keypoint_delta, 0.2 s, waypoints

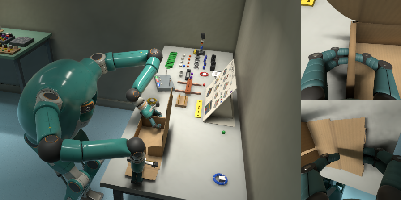R -12 932 870, 9 94 32, -19 33 -92, 50, tips 0 -33 130, 12 33 131, -12 34 130. L 91 922 1206, 67 74 -11, -17 0 -99, 4, tips 0 11 128, 12 -10 129, -12 -11 128. Base. Camera 943, 2 53 85, 100 -3 0

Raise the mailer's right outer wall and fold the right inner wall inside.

R506500525500500497501498505t500500499i500499500m500498500 L499514501506496505504496496t500489493i500510495m500510496 B500500500
